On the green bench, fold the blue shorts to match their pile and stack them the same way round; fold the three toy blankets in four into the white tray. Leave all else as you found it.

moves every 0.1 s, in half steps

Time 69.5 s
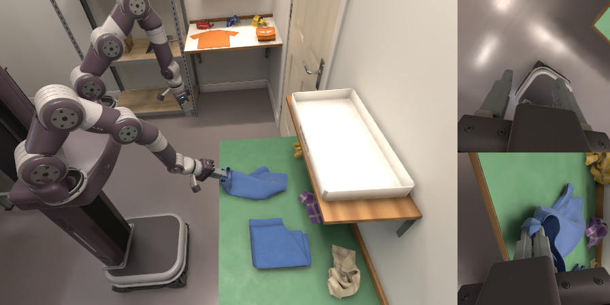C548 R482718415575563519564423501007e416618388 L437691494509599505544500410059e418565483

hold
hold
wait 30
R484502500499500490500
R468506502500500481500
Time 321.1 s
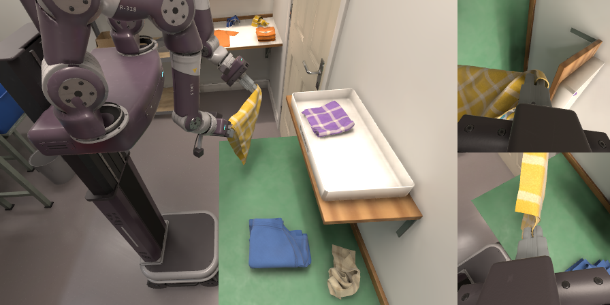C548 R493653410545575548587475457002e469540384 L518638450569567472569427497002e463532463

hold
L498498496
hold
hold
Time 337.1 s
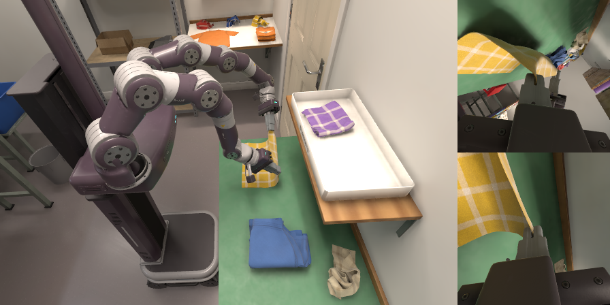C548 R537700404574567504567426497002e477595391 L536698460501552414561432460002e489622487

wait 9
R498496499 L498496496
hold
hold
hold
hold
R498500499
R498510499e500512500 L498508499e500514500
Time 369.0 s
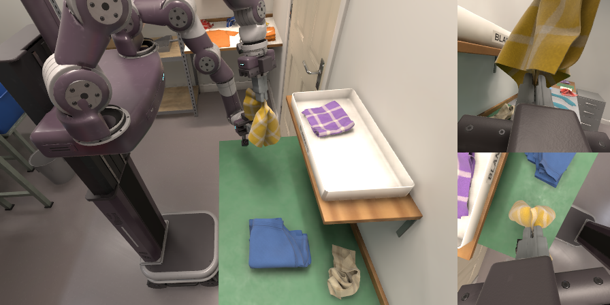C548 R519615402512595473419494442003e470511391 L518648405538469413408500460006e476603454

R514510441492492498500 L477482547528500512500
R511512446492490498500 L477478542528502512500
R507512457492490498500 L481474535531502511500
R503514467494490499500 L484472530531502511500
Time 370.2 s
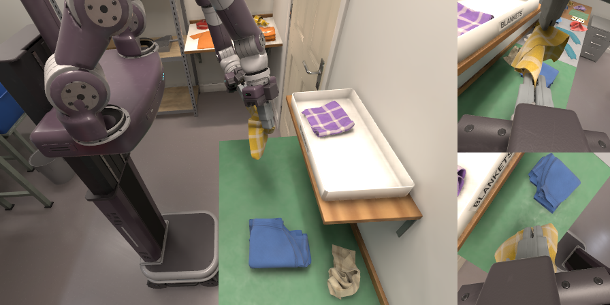C548 R522627387521593469434490426003e476515387 L512630422534536413407501464006e471546467

R496524500498484499500 L494464510531500511500
R493526500499484497500 L494464510531500511500
R491528504499484497500 L495464509530500513500
R489526507499484497528 L496468507528500512500
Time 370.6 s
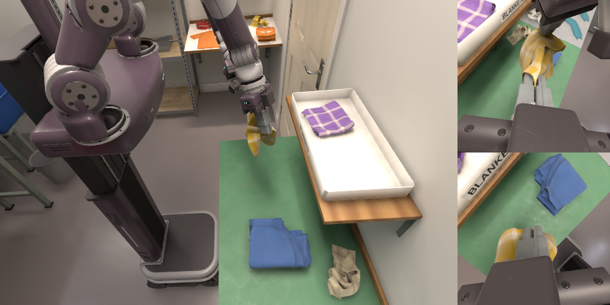C548 R521633388525592471442490419003e477518388 L511624424530557423407500464006e465529463

R491516504 L498478503
R496506500500496500500 L497490501506502501500
L498498499
R500498500500500500504
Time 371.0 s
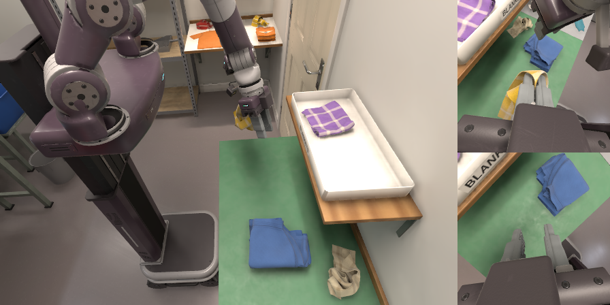C548 R520635388526592472445490417031e477520389 L511622425528561426406501465006e463525461

hold
R498498496499498497500 L497496498501498503500
R495498485497490493500 L496492502502492513500
R492498474494480490500 L495488509502488524500
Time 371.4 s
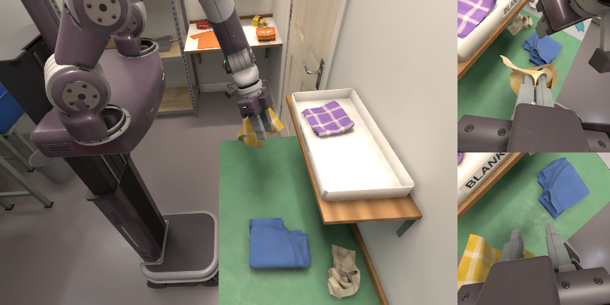C548 R520635387530591471449490415035e476519389 L511621425527564428408495461006e463523461

R490498471492474486500 L496488511503486530500
R489498472492472486500 L497488510504484533500
R488498474492472486500 L498488508504484533500
R489498475492472486500 L498490508504484533500
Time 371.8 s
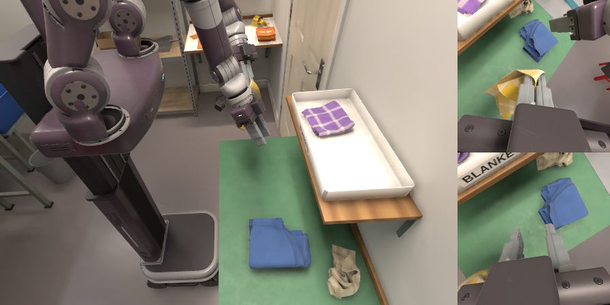C548 R518634381544586474466490407035e472519385 L510619428519571432416476451006e464518461

R490500478494472487500 L497492505502484532500
R489500479495474488500 L496492502503484530500
R487502483498476487500 L496494500502484532500
R486504485500476488500 L497494498502484532500
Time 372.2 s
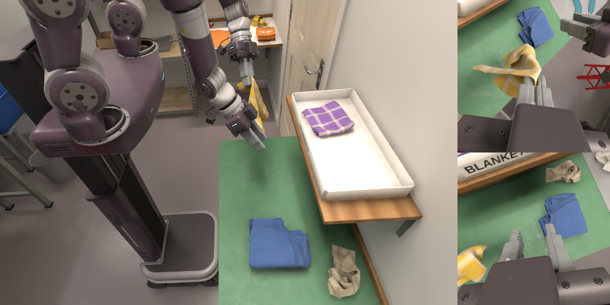C548 R516635377556581481482490402035e467521381 L510618428510576435430459441006e467515460

R486508485502476489500 L498494499501484531500
R486512485503474490500 L498494499501484531500
R485514486502474492500 L497496498499482532500
R485516486502476492500 L497496498499482532500
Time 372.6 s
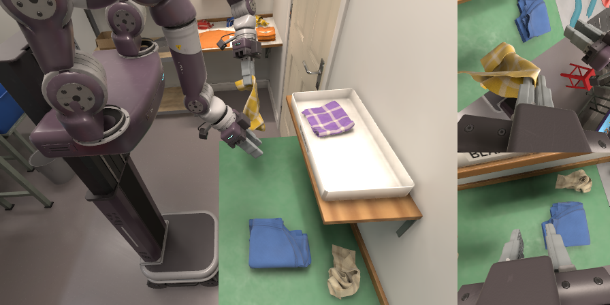C548 R514637375563577492498492400035e465525374 L510617428502577436446447434006e470515460

R484518488503476490500 L497496498501484531500
R483522490503476490500 L497494501501484531500
R483524490503476490500 L498494499502484532500
R483526490502476492500 L498496499501484533500
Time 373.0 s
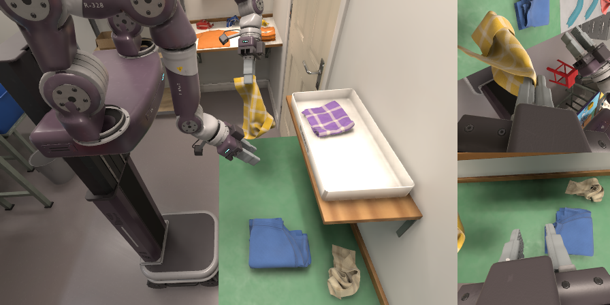C548 R511643372568573507516494402035e466531368 L510616428490577437470437428006e474516460

R482528492502474492500 L498496499499482532500
R481528493502474489500e524544459 L498496499501482531500
R478530494503476490500 L498496499501484531500
R480528495503478490500 L498498499501484531500
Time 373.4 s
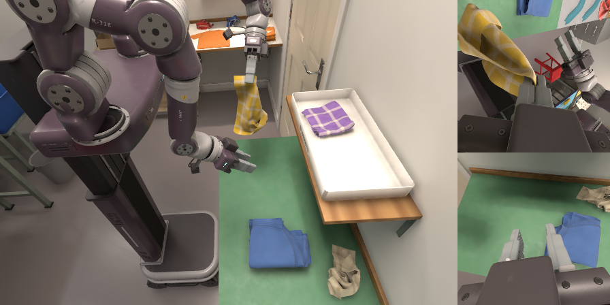C548 R507649371570568521533494406035e470540360 L510616428481574435494433426006e478518460

R486518496501486494500 L498498499
Re511512490
L496498500500500500500
hold
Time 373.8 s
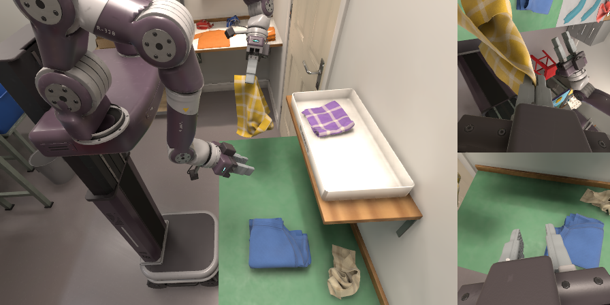C548 R506651371571566524537494407035e472544356 L510616428479573435500433425006e480519460

R499500502
hold
hold
hold
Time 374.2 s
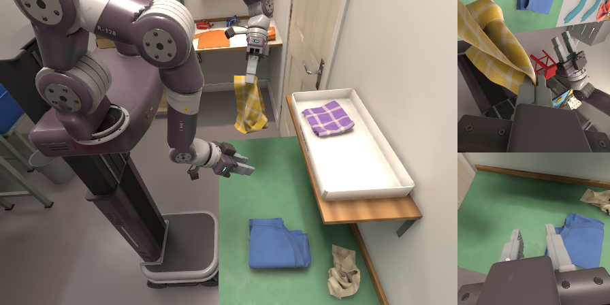C548 R506651371571567524537494407035e472544356 L510616428479573435500433425006e480519460

hold
hold
hold
hold
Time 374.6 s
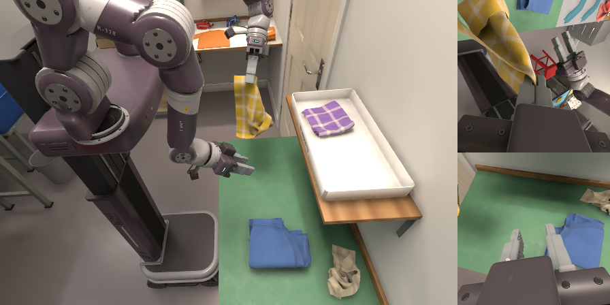C548 R506651371571567524537494407035e472544356 L510616428479573435500433425006e480519460

hold
hold
hold
hold
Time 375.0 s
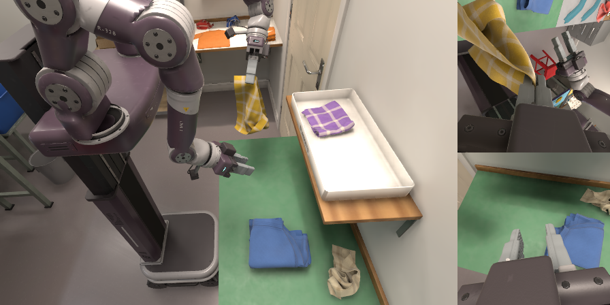C548 R506651371571567524537494407035e472544356 L510616428479573435500433425006e480519460

hold
hold
hold
hold
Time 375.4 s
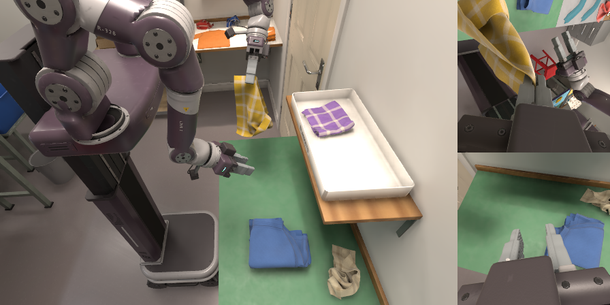C548 R506651371571567524537494407035e472544356 L510616428479573435500433425006e480519460

hold
hold
hold
hold
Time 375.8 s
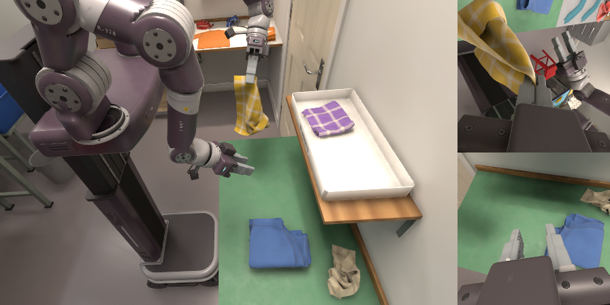C548 R506651371571567524537494407035e472544356 L510616428479573435500433425006e480519460

hold
hold
hold
hold
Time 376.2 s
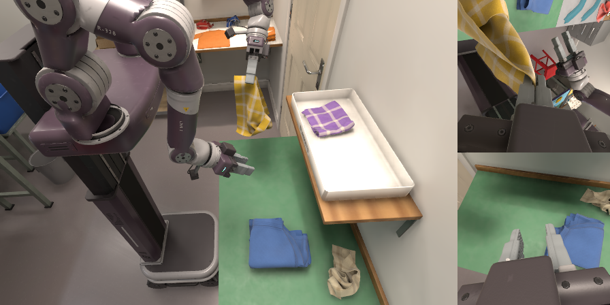C548 R506651371571567524537494407035e472544356 L510616428479573435500433425006e480519460

hold
hold
hold
hold
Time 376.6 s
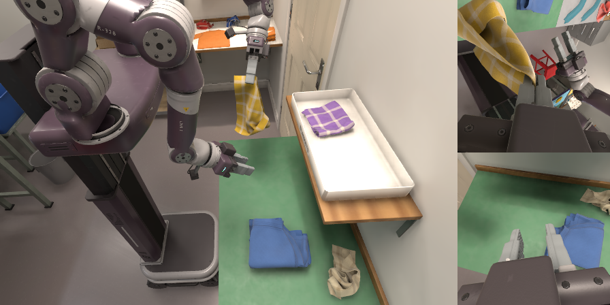C548 R506651371571567524537494407035e472544356 L510616428479573435500433425006e480519460

hold
hold
hold
hold
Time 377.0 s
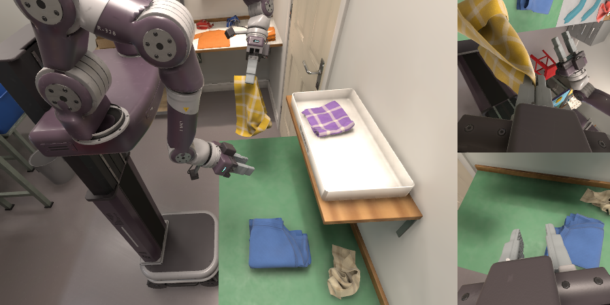C548 R506651371571567524537494407035e472544356 L510616428479573435500433425006e480519460

hold
hold
hold
hold
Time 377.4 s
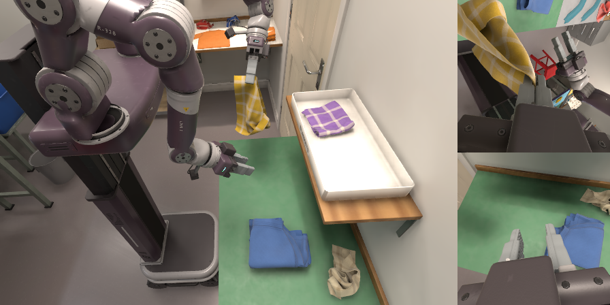C548 R506651371571567524537494407035e472544356 L510616428479573435500433425006e480519460

hold
hold
hold
hold
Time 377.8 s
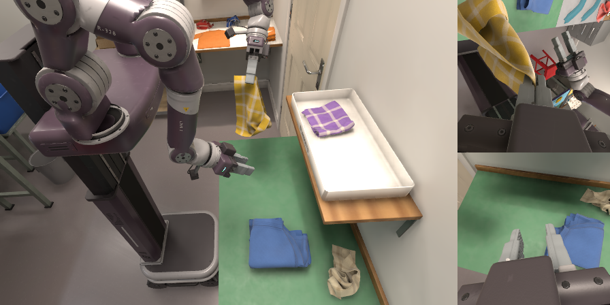C548 R506651371571567524537494407035e472544356 L510616428479573435500433425006e480519460

hold
hold
hold
R496506511505490496500 L502496501500486500500
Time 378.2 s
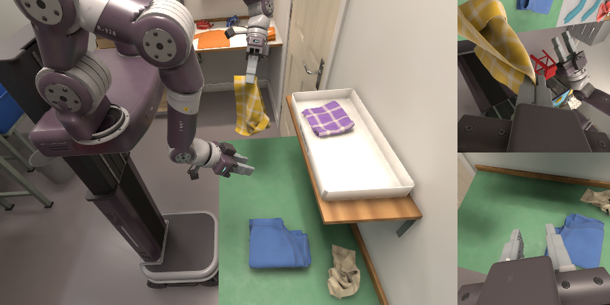C548 R506651371571567524537494407035e472544356 L510616428479573435500433425006e480519460

R494514522511482490500 L505494503500472500500
R493516528513480487500e520550475 L506492506500466500500
R493516528513480487500 L504494505500468500500
R492516530514478488500 L504494505500468500500
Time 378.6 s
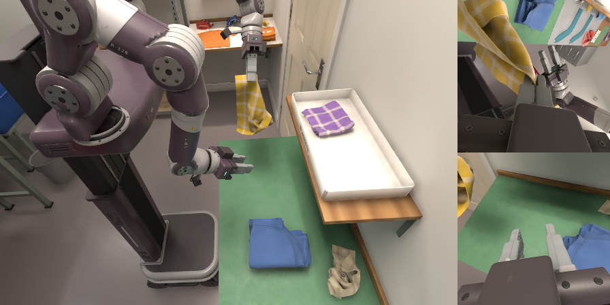C548 R505655377571557540550498414035e475553352 L512615429495573432518434428006e476516462

R493516528514478488500 L504494505498468499500
R491516527513478487500 L504492505498466499500
R490516529513478487500 L506492506500466500500
R490516529513478487500 L506494506500466500500
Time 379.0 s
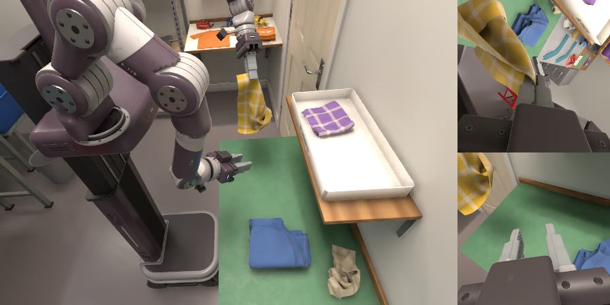C548 R504658382569548554562500421035e475563348 L513614430509573432533433433005e471513463

R491516527513478489500 L505494508500468500500
R491516527513480489500 L505494508500468500500
R491516527512480488500 L505494508500468500500
R489516526513478487500 L503494507500466500500
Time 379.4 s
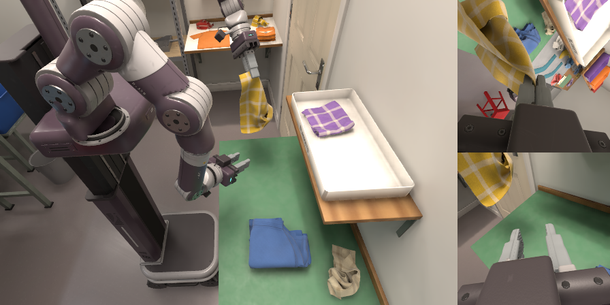C548 R503662389563535570574501433035e476573346 L515613432527573437550433444005e467510462

R489516526513478487500 L505492508500466500500
R489516526512478488500 L505492508500468500500
R490514524512480488500 L503494507500470500500
R493508517 L501496505500480500500
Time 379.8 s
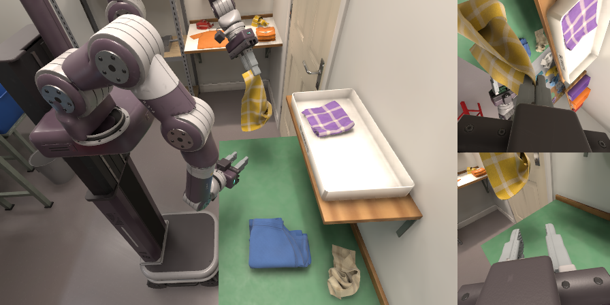C548 R501665394555524580583500444035e475583345 L516612433539573444560434456005e462508460

R494502506504496498500
hold
hold
hold
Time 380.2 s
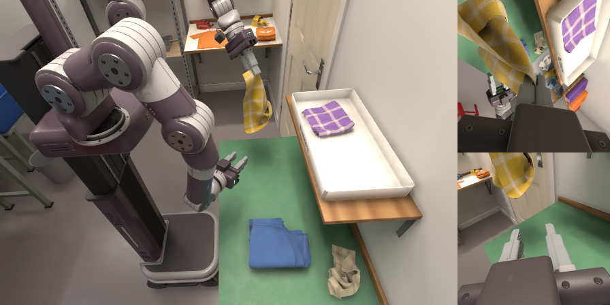C548 R501666394553522582584500445035e475585345 L516612433541573445562434458005e461508460

hold
R497498501
L497498501
hold
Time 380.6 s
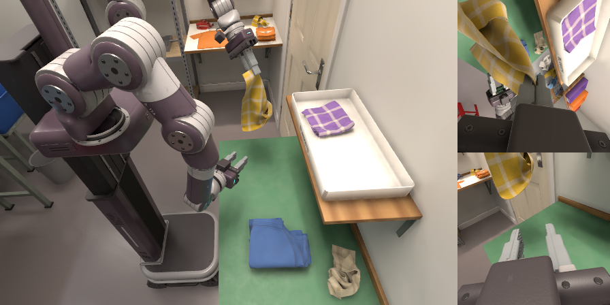C548 R501666395553522582584500445035e475585345 L516612433541573445562434457005e461508460

R499498502
L497498501
hold
hold
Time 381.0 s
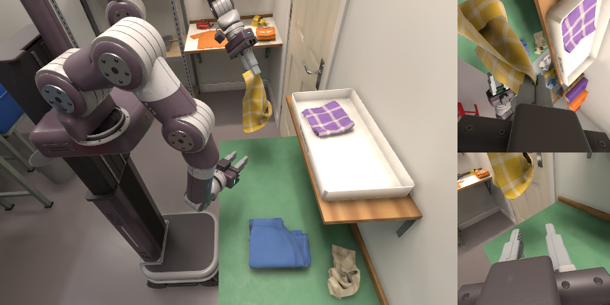C548 R501666395553522582584500445035e475585345 L516612433541573445562434457005e461508460

hold
hold
hold
hold
